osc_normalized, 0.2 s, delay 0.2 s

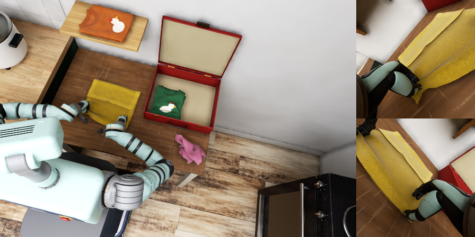R 400 -66 814, 0 0 -100, 100 0 0, 39, tips 13 14 104, 18 65 105, 3 66 105. L 430 142 813, 1 -1 -100, -100 0 -1, 0, tips 11 -35 102, 14 -48 104, 3 -46 103. Base. Camera -6 -322 2036, 40 -2 -92, 23 -97 12

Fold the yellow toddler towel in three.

[0.013, 0.004, 0.000, 0.000, 0.000, 0.000, 1.00, -0.005, 0.005, 0.001, 0.000, -0.011, -0.003, 0.000, -0.023, -0.007, 0.000, 0.000, 0.000, 0.000, 0.000, 0.000, 1.00, 0.000, 0.000, 0.000, 0.000, 0.000, 0.000, 0.000, 0.000, 0.000, 0.000, 0.000, 0.000]
